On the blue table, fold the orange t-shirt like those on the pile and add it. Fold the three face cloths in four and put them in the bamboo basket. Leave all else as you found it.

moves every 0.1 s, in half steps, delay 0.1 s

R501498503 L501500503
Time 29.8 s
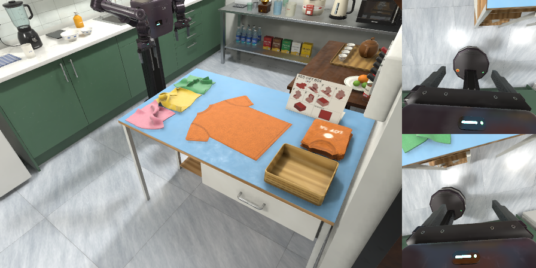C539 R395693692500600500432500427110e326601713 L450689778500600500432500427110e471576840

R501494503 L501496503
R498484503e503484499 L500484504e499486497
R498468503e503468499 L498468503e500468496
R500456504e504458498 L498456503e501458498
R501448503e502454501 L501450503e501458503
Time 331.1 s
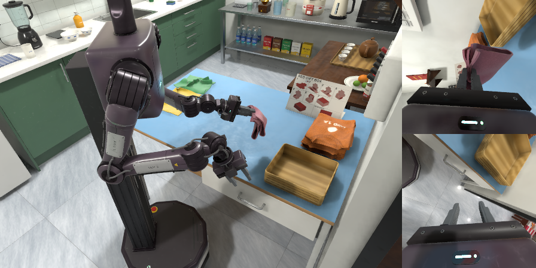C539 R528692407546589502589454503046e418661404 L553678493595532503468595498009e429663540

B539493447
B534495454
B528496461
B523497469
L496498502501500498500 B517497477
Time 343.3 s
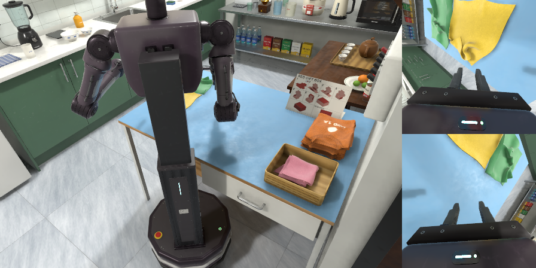C539 R506692591496589546491454588046e516662482 L409693599519581556474559423030e361656491

B502501515
B501500509
B500500504
hold
hold
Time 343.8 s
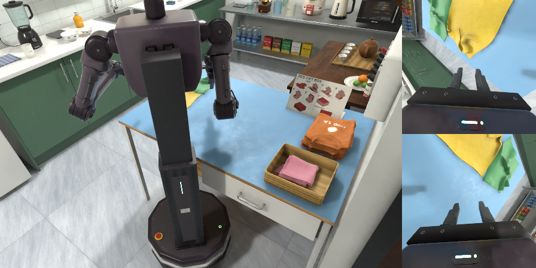C539 R501692594494589545488454588046e516662484 L404693597517581557477559422030e361656488

hold
hold
R497504505498496499500 L507502497498494499500
R494508510497494498500 L515506495494488499500
R489512517494490499500 L521512492492484497500
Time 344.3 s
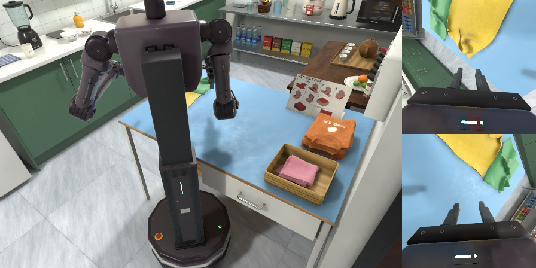C539 R501693594493589545486455588046e514662486 L405693597515581556480558421030e363657489

R487516520492486497500 L526516492490480496503
R483518524490484496500 L529518492487476494500
R481518526490484496500 L531518491487472494504
R482518529489484498500 L532518489487472494500
R481518526489484498500 L533520488487472494500
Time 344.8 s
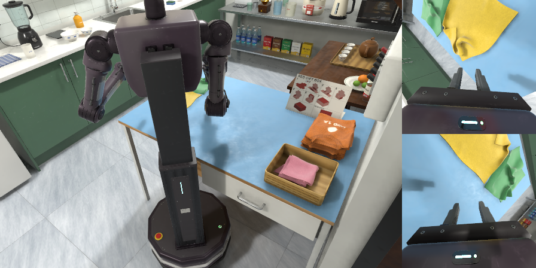C539 R497697601491592537474462589046e505665497 L412698595508586550498550414034e370661491

R480518525490484496500 L532518489487474494500
R483520527490484496500 L532518489486474496503
R483520527490484496500 L532520489486472496500
R483520527490482496500 L531520491489472495500
R482518529490482496500 L530520490489474495500
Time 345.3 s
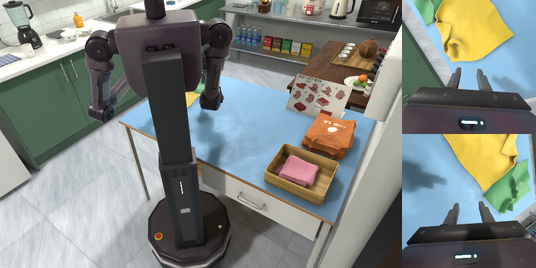C539 R491704609488596525457473586046e500666513 L421704593500592538526537411037e379664495

R480518528490484496500 L531518488487474494503
R481518526490484496500 L532518489487472494500
R481520526490484496500 L532518489487472494500
R481520526490484496500 L532520489487474494500
R481518526490484496500 L531520491487474494503
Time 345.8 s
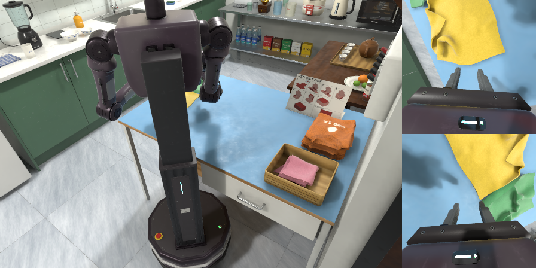C539 R486710618488598513443483580046e501664528 L430710590496596526551524417040e388666500

R480518528492484497500 L532520489487472494500
R480518528492484497500 L531518488487472494500
R481518526490482496500 L531518488487474494500
R480518528490482496500 L531518491487474494500
R480520528490484496500 L530520490487472494500
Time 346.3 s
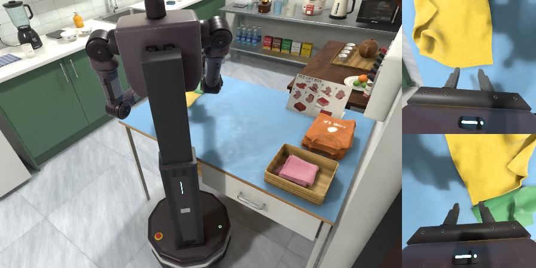C539 R481715626490600502430492571046e502659543 L439715588497599513571511431043e397666503

R481518526490484496500 L530518490487474494503
R485514521492486497500 L527516491489478495500
R485510517494488499500 L521512492490482496500
R488508512496492500500 L514508492494486499500
R493504507498496499500 L509506494497490498500
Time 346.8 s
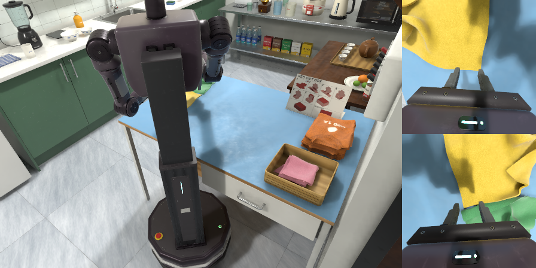C539 R476720633493599492421500561046e503651555 L446720586499600501585501447046e404666506

R497500501500498500500
hold
R499498497
hold
hold
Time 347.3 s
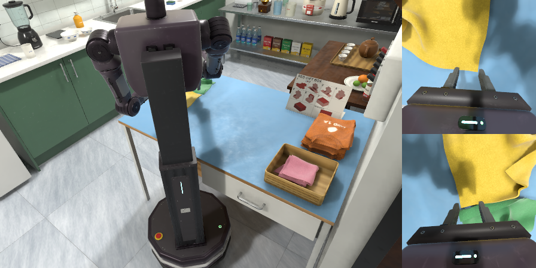C539 R476721634493599492420500560046e503651556 L447721586500600500587500450046e405666505

hold
hold
hold
R496496495
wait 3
R498508496500496500500 L501508498
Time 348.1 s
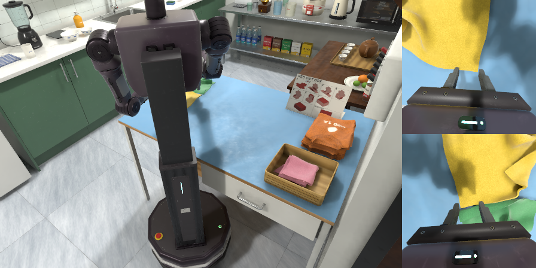C539 R475721633493599492420500561046e503651556 L447721586500600500586500450046e405666505

R496518495500494500500 L500520500
R496528495500492500500 L498530499
R496534495500492500500 L498534499
R498534496 L498534499
R501530498 L498532499
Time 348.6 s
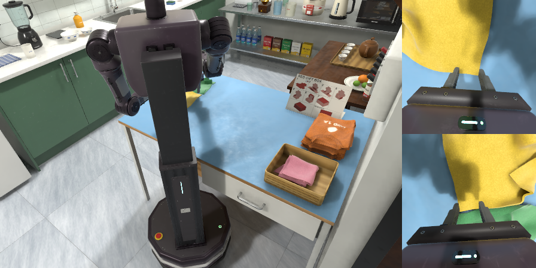C539 R474728633494599491417500556046e504649559 L447728586500600500587500450046e404665507

R502524497 L499526497
R499516497 L499518497
hold
hold
hold
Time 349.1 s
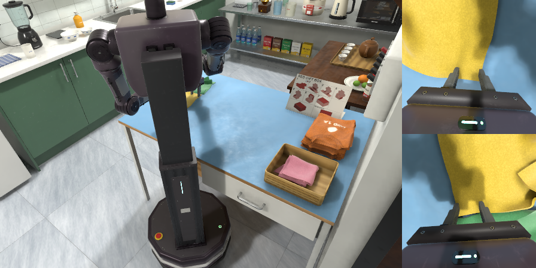C539 R475733633494599491417500556046e505648560 L447733586500600500586500450046e404665507

hold
hold
hold
L498500499
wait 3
R500500496 L499502497
R500502496
L498502499
R499502494 L498504499
R498504496500500500490 L497504498500500500490
R497504498500500500490 L496504500500500500490
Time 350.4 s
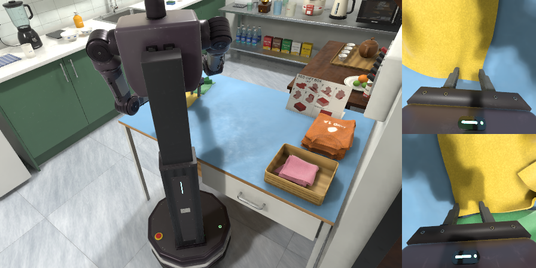C539 R475733633494599492417500556046e505648560 L447733586500600500586500450046e404665507

R495502497500500500490 L496504500500500500490
R495504497 L494504501500500500490
R497504498498500499490 L493504500498500499490
R497502498498500499490
R496504500500500500490 L496504500500498500490
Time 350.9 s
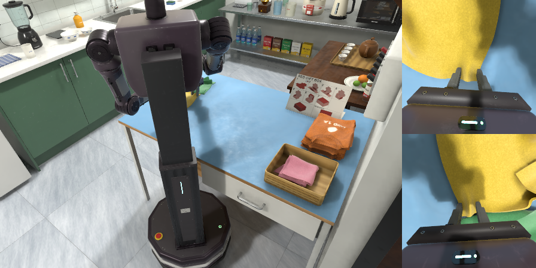C539 R474733634494599491417500556026e504647561 L446734587501600500586499450036e404665508

L493506500
R497502498500500500490 L493504500
R496502500498500499490 L493504500
R496502500498500499495 L493506500500500500490
R496502500 L493504500500500500490
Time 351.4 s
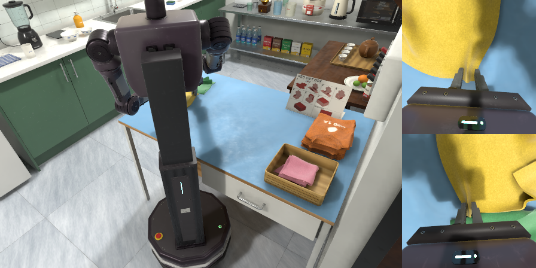C539 R473733634494599491417500556006e503645563 L445734587500600500587500450020e404665508

R497502498 L493504500500500500490
R497502498 L496506500499500502492
R496502500 L496506500499500502495
L496504500500500500500
R498502496
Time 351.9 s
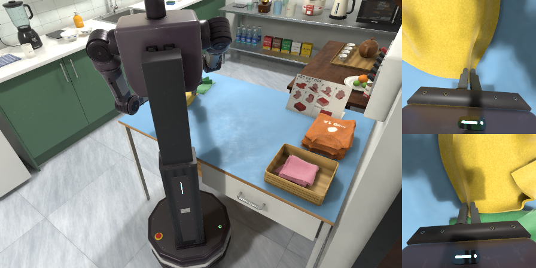C539 R472733635494599491417500556006e503644563 L444734588500600500587500450005e404665508

hold
hold
L498506496500500500490
hold
hold
hold
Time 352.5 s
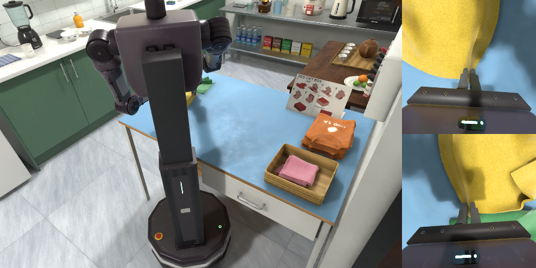C539 R472733635494599491417500556006e503645563 L444734588500600500587500450005e404665508

Le507500500
hold
Le514500497
hold
L499504497e516498501
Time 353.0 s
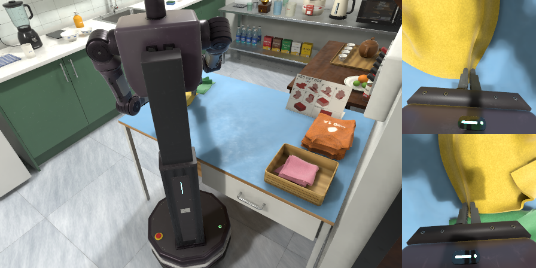C539 R472733635494599491417500556006e503645563 L444734588501600500587499450005e406665506

Le520498503
Le520496505
Re497500498
Re492508490
Re490512486
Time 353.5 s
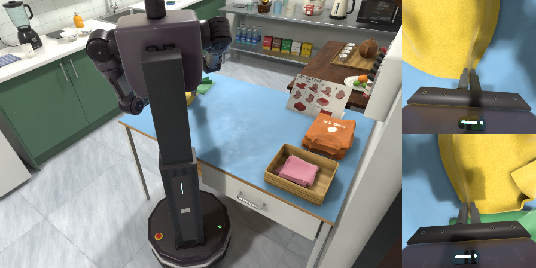C539 R472733635494599491417500556006e502646562 L444734588500600500587500450005e409665507

Re488510488
R499496494 L498498496
R499486494503498499500 L498486496
R500468496506500499500 L497468498502502501500
R503450492506506501500 L492450497502508504500
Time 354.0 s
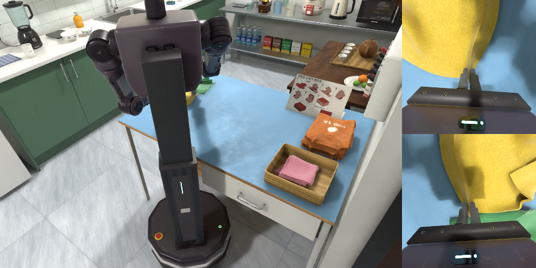C539 R472730635495600493417500556006e501651556 L444730588500600500586500449005e407666506

R505444484507512504500 L487444499505512508500
R505446477509516505500 L478448501506518509500
R506450475509518505500 L474452500506522509500
R509452475509520508500 L474452500508522510500
R508452472509522508500 L476452501510522511500
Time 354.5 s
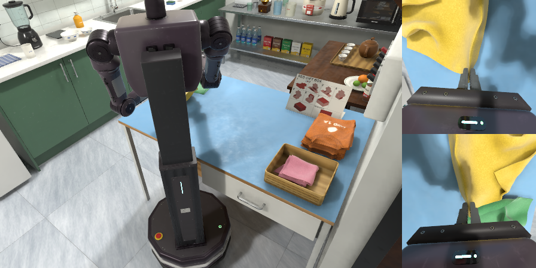C539 R474716629489599502427490567006e500659542 L438716588493599507576510436005e396666508

R507452469510524506500 L474452500508524510500
R504448467511522505500 L475448499508524510500e456490518
R502444466511522505500 L475444499508524510500e454488521
R500442465511522505500 L475444499509524508500
R502444463511520505500e500510446 L474444500509524508500
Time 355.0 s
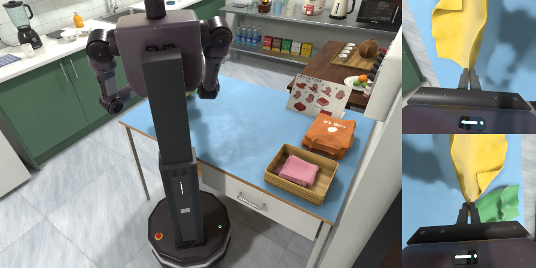C539 R475701621486598516443479580006e497664526 L431702589487598518559522422005e383663510

R497444463511520505500e508510449 L475442499509522508500
R498444461511522505490 L475442499510522506500
R498444461512522503500 L475444499511524505500
R496446460512520503500 L478446498511524505500
R493448458510520504500 L479448496509522505500
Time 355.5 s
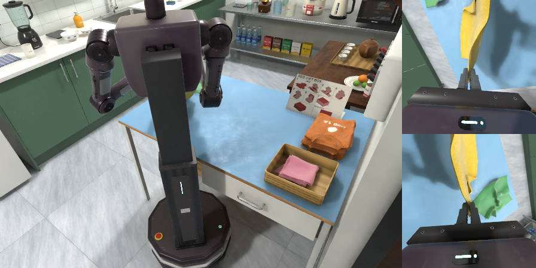C539 R474686611487594530461467586004e502666512 L424686589487594530539533414005e374661509

R492448460510522504500 L478448498509522505500
R492448460510522504500 L479448496510522504500
R491448457508520503500 L479448496510522504500
R490452459508520503500 L480452495510520504500
R492462464506516501500 L484460495508516503500
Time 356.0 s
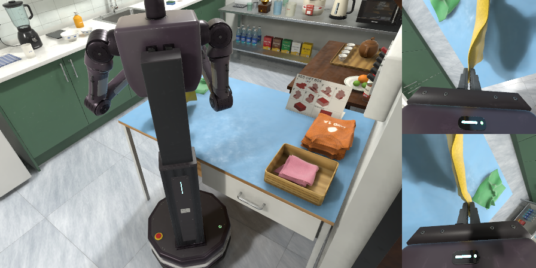C539 R472672599492591541480459589004e516666509 L418672588491591540520541411005e371661504

R492470474503512502500 L489470498504512500500
R494478482503510502500 L492478497503508502500
R497488489 L495486497503506502500
hold
hold
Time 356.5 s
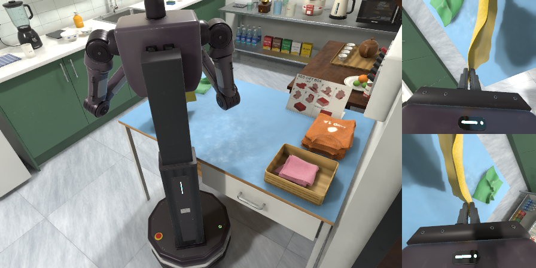C539 R470667595494590543486456589004e520666511 L416667588494590544513544411005e371661502

R501498498
R501498498500502500500
hold
hold
hold
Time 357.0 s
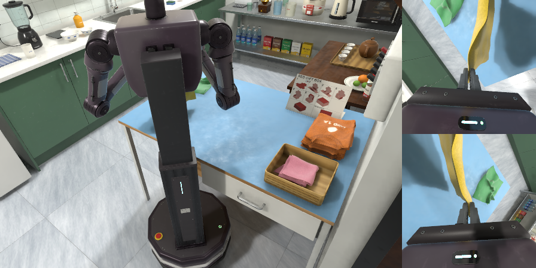C539 R470667595494590543487456589004e520666512 L416667588494590544513544411005e371661502

R502498497502500501500
R501500498 L504498498
hold
hold
R501498498
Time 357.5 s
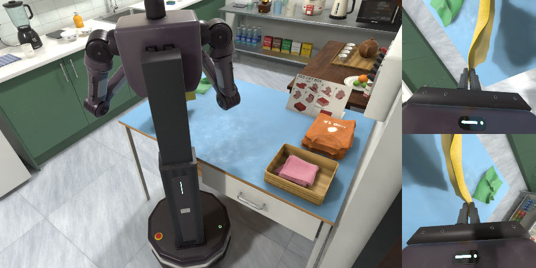C539 R470667595494590544487456589004e521666511 L417667588493590544513544411005e371661502

hold
hold
hold
hold
hold
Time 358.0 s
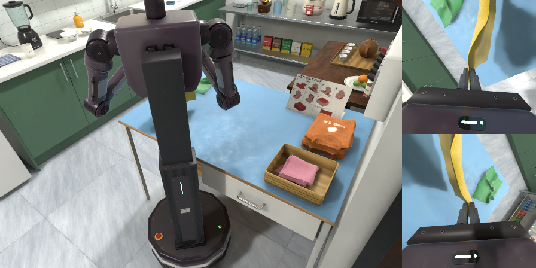C539 R471667595494590544487456589004e521666511 L417667588494590544513544411005e371661502

hold
hold
hold
hold
hold
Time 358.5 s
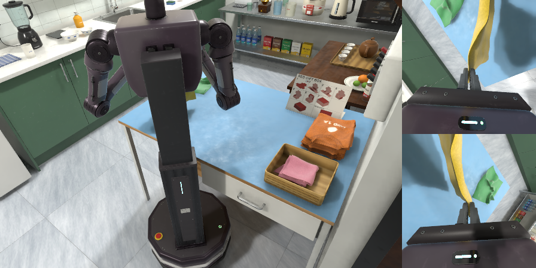C539 R471667595494590544487456589004e521666511 L417667588494590544513544411005e371661502

hold
hold
hold
hold
hold
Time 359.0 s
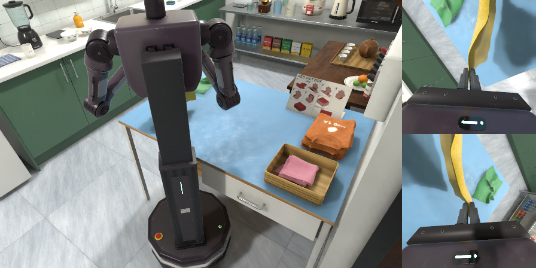C539 R471667595494590544487456589004e521666511 L417667588494590544513544411005e371661502

hold
hold
hold
hold
hold
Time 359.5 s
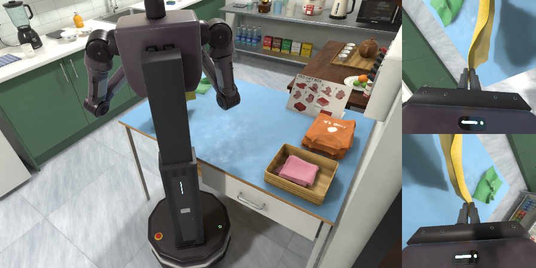C539 R471667595494590544487456589004e521666511 L417667588494590544513544411005e371661502

hold
hold
hold
hold
hold
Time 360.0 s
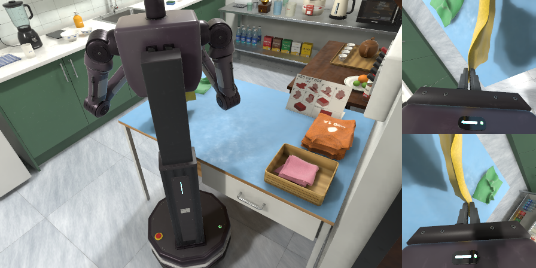C539 R471667595494590544487456589004e521666511 L417667588494590544513544411005e371661502

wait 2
B498504497
B496511492
B494518487
B491524482
B489530477
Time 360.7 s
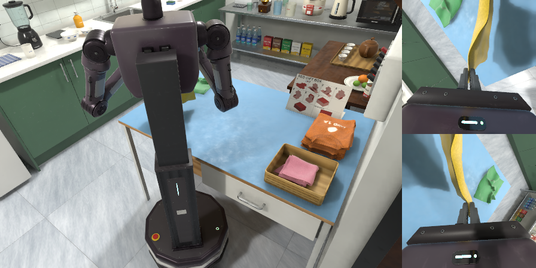C539 R469667592495590544489456589004e517666508 L415667586494590544510544411005e368661502

B487536473
B485541469
B484546465
B483551462
B481555459
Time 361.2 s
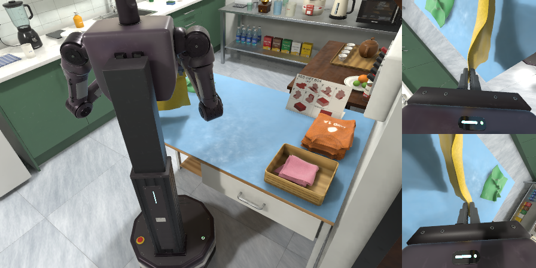C539 R459667578501590544501456590004e495666487 L405667579500590544498544410005e345661502

B480559456
B479562454
B478564452
B478565451
B478566451
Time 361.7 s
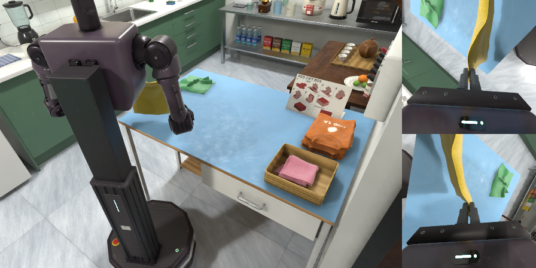C539 R442667561509590543517456588004e461666465 L389667572508590543483544412005e317661507

B478567450
B478566450
B478565451
B479563453
B479561454
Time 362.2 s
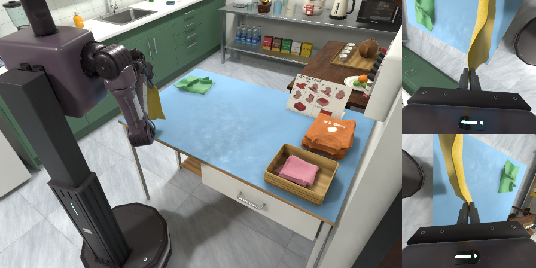C539 R424667549516590541532456584004e430666452 L373667568516590541468544416005e294661515

B480558457
B481554459
B483550462
B485545466
B486540470
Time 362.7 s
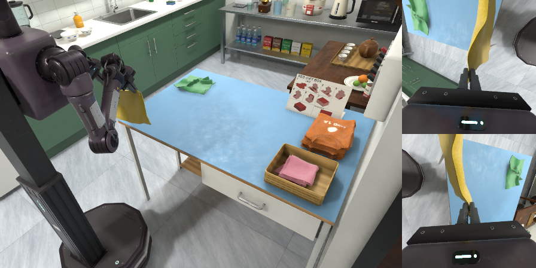C539 R405667540522590538545456578004e395666443 L358667567522590538455544422005e271661527

B488534474
B490528479
B492522484
B494516488
B496509493
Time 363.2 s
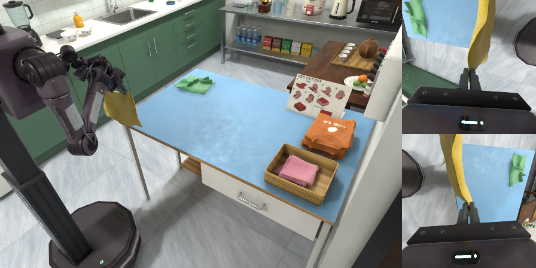C539 R394667537526590536551456574004e373666441 L350667568525590536448544427005e258661537

hold
hold
hold
hold
hold
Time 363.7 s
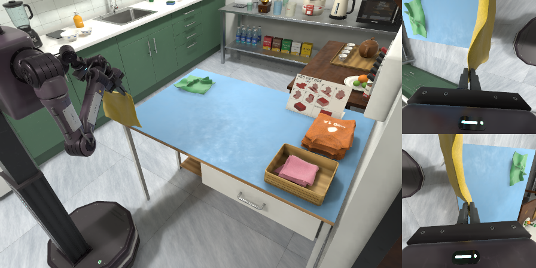C539 R394667536526590536552456573004e372666441 L350667568525590536448544427005e258661537

hold
hold
hold
hold
hold
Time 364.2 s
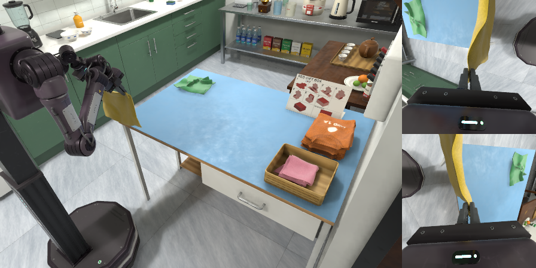C539 R394667536526590536552456573004e372666440 L350667568525590536448544427005e258661537

hold
hold
hold
hold
hold
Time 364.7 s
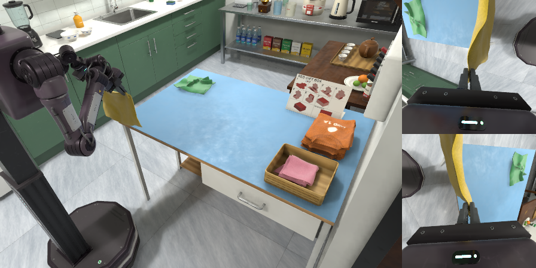C539 R394667536526590536552456573004e372666441 L350667568525590536448544427005e258661537

hold
hold
hold
hold
hold
R501510494 L502510497
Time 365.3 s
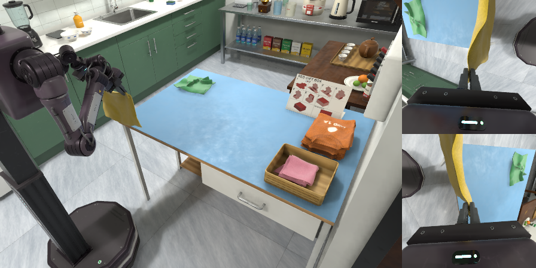C539 R394667536526590536552456573004e372666441 L350667568525590536448544427005e258661537

R505522491499502502500 L505522491499502502500
R508534491498502503500 L508532491496502502500
R508542491496502502500 L510540492496502502500
R510550495496502502500 L511550497
R512552503496502502500 L513552506499502502500
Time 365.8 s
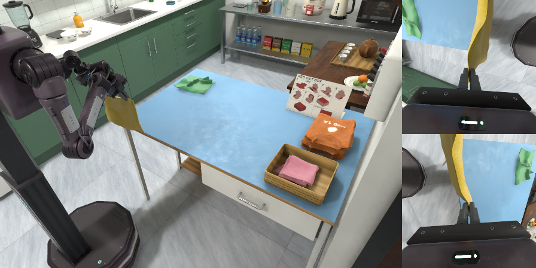C539 R396677535524591533553459574004e371665435 L352677567524591534447542426005e257662534

R517546518 L517546518496502502500
R523538531499500502500 L522538530
R526534537 L526534537499500502500
R525532539499500502500 L528532538
R526530537 L528530538500500500500
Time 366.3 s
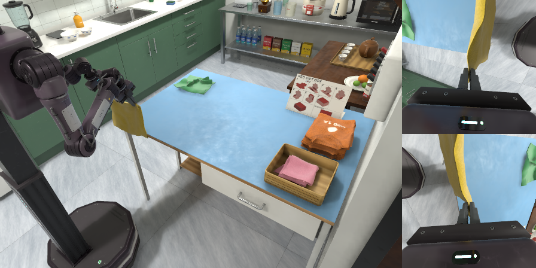C539 R403689543523592531554461575004e373666442 L359689575522592532446539426005e265664529

R526528537499500502500 L526530537498500499500
R528528538 L526528537
R528528538 L526526537499500502500
R526528537 L528528538
R526530537 L528530538
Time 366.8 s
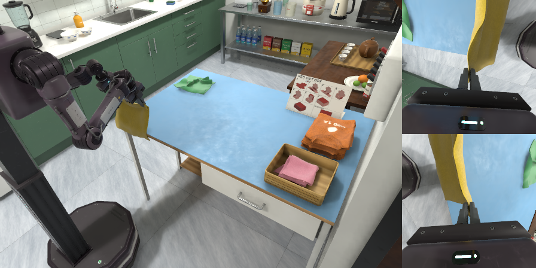C539 R410696553522593531554462575004e376666450 L366696585522593530446537425005e274665528

R528530538 L526530537
R526530537 L526528537501500498500
R526530537 L526530537504502498500
R526530535503502499500 L525532536
R526532535504502498500 L526534535504500498500
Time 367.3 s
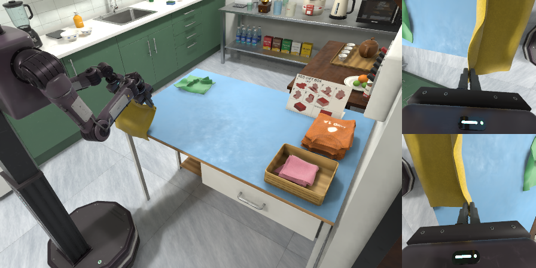C539 R419706565522592531554462575004e383663461 L374707597522592531445539426005e286663531

R524536534505500496500 L527534533505500496500
R524536534505500496500 L522536533505500496500
R523536531508500495500 L521536531506500494500e532488508
R519532526508500495500 L518532528508500495500e528490508
R515528518508500495500 L513526520508500495500
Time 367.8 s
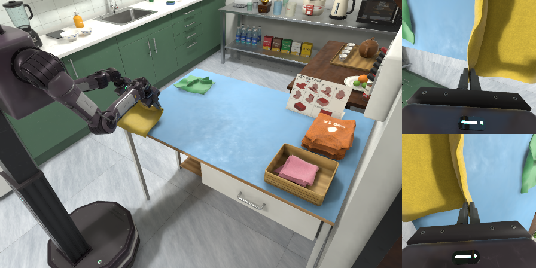C539 R425717574526590536553456573004e388660467 L381717606526590536447544427005e293661534

R509518512 L509518512
R505512508504500498500 L505512508504500498500
R502504504 L502506504
hold
hold
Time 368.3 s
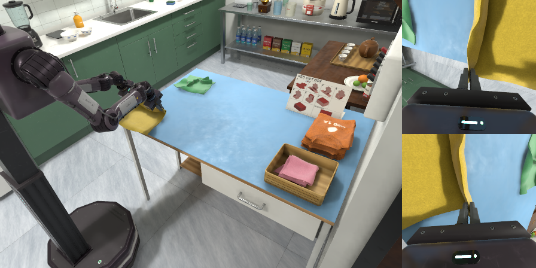C539 R427720577527588538552453572004e389659468 L383720609527588538448547429005e295660535

hold
R498498499
hold
L497496501
hold
L497498501
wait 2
R498490496499500502500 L496488495497500501500
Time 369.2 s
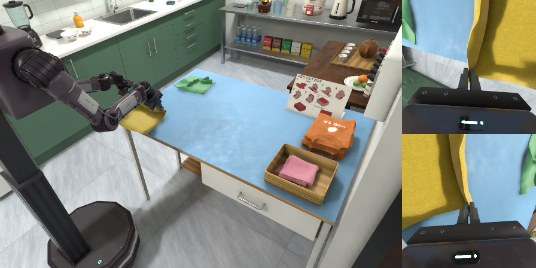C539 R427720577527588538552453572004e389659468 L383720609527588538448547429005e295660535

R494480494496500502500 L495478492496500502500
R492470490493500503500 L493470489495500504500
R490466486491500506500 L489466484491500506500
R487464483490500508500 L485466479489500507500
R485466479489500507500 L484468473489498507500
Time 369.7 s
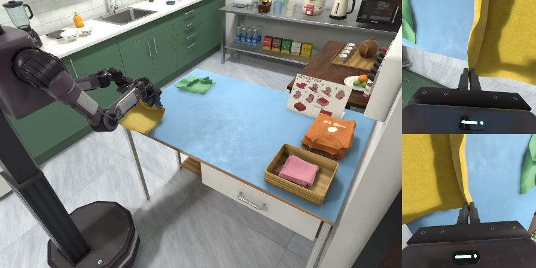C539 R426714574523591533553459574004e387660469 L381713606524591533447541426005e294660535

R484470473489498507500 L479472469488496509500
R481476470488496509500 L476476466488496509500
R479486469486498510500 L475486464488498509500
R479496469485498509500 L476496462486498510500
R479508469486496508500 L476510462486496510500
